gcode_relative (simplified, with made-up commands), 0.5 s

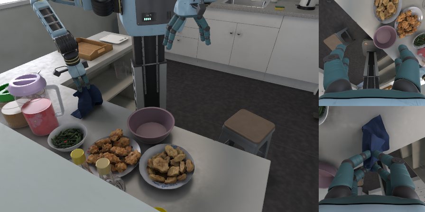R 208 -386 158, -11 10 -99, -95 -29 7, 1, tips 19 -8 131, 19 9 131, -19 9 131, -19 -9 131. L 495 -5 435, 0 0 -100, 0 -100 0, 112, tips 19 66 131, 19 -66 131, -19 -66 131, -19 66 131. Camera 1120 -270 678, -77 21 -60, 27 96 -1

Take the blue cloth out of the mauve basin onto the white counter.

T1 G91 G1 X55.0 Y55.7 Z-54.9 A-3.0 B-3.0 C0.2 S0.0
